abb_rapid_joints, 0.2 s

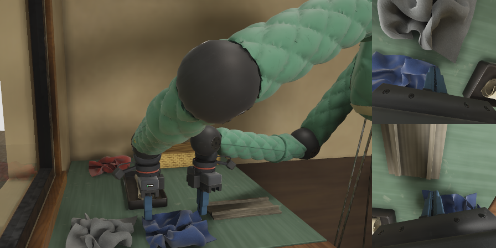R joints 30 -8 -71 87 25 -101 7, 496 353 33, 2 3 -100, -93 37 -1, 2. L joints 38 68 -69 107 63 -69 -92, 605 468 32, 0 0 -100, 74 -67 0, 3. Torso joints 824. Base. Camera -20 1178 467, 56 -81 -18, -82 -57 1
T_ROB_R: MoveAbsJ [30.2,-8.0,-71.0,87.3,25.5,-101.3,7.3], vmax, fine, tool0;
T_ROB_R: g_MoveTo 1.7;
T_ROB_L: MoveAbsJ [38.2,68.5,-69.1,107.1,63.2,-68.9,-91.9], vmax, fine, tool0;
T_ROB_L: g_MoveTo 2.5;
Set_torso [824.1];
Set_base [0.0,0.0,0.0];

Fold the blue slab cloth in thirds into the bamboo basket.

T_ROB_R: MoveAbsJ [30.2,-7.6,-70.9,89.5,24.7,-102.0,8.3], vmax, fine, tool0;
T_ROB_R: g_MoveTo 3.7;
T_ROB_L: MoveAbsJ [38.8,69.1,-68.6,108.2,64.0,-69.9,-91.8], vmax, fine, tool0;
T_ROB_L: g_MoveTo 4.1;
Set_base [-0.1,0.0,0.0];
